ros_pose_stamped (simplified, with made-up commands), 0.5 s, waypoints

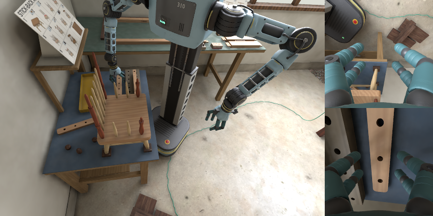R 122 -434 671, -9 9 -99, 68 -72 -13, 60, tips 19 -38 131, 19 38 131, -19 38 131, -19 -38 131. L 197 380 864, 15 -15 -98, 71 71 0, 50, tips 19 33 131, 19 -33 131, -19 -33 131, -19 33 131. Base. Camera 807 381 1595, -56 -30 -77, -56 82 9
right_pose: {position: {x: 0.1222, y: -0.4336, z: 0.6708}, orientation: {x: -0.927, y: -0.370, z: 0.023, w: 0.058}}
right_gripper: {position: 0.0596}
right_thumb: {thumb_x: 0.0186, thumb_y: -0.0378, thumb_z: 0.1307}
right_index: {index_x: 0.0186, index_y: 0.0379, index_z: 0.1313}
right_middle: {middle_x: -0.0186, middle_y: 0.0376, middle_z: 0.1311}
right_ring: {ring_x: -0.0186, ring_y: -0.0380, ring_z: 0.1308}
left_pose: {position: {x: 0.1970, y: 0.3802, z: 0.8643}, orientation: {x: 0.381, y: 0.919, z: -0.040, w: 0.096}}
left_gripper: {position: 0.0496}
left_thumb: {thumb_x: 0.0186, thumb_y: 0.0331, thumb_z: 0.1313}
left_index: {index_x: 0.0186, index_y: -0.0327, index_z: 0.1313}
left_middle: {middle_x: -0.0186, middle_y: -0.0327, middle_z: 0.1313}
left_ring: {ring_x: -0.0186, ring_y: 0.0327, ring_z: 0.1313}
base: {forward: 0.0000, left: 0.0000, turn_left: 0.000}

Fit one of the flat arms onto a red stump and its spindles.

right_pose: {position: {x: 0.1215, y: -0.4342, z: 0.6407}, orientation: {x: -0.927, y: -0.370, z: 0.023, w: 0.057}}
right_gripper: {position: 0.0597}
right_thumb: {thumb_x: 0.0186, thumb_y: -0.0379, thumb_z: 0.1307}
right_index: {index_x: 0.0186, index_y: 0.0382, index_z: 0.1313}
right_middle: {middle_x: -0.0186, middle_y: 0.0379, middle_z: 0.1311}
right_ring: {ring_x: -0.0186, ring_y: -0.0377, ring_z: 0.1308}
left_pose: {position: {x: 0.1969, y: 0.3800, z: 0.8644}, orientation: {x: 0.381, y: 0.919, z: -0.041, w: 0.096}}
left_gripper: {position: 0.0495}
left_thumb: {thumb_x: 0.0186, thumb_y: 0.0333, thumb_z: 0.1314}
left_index: {index_x: 0.0186, index_y: -0.0329, index_z: 0.1313}
left_middle: {middle_x: -0.0186, middle_y: -0.0329, middle_z: 0.1313}
left_ring: {ring_x: -0.0186, ring_y: 0.0329, ring_z: 0.1313}
base: {forward: 0.0001, left: 0.0001, turn_left: 0.000}
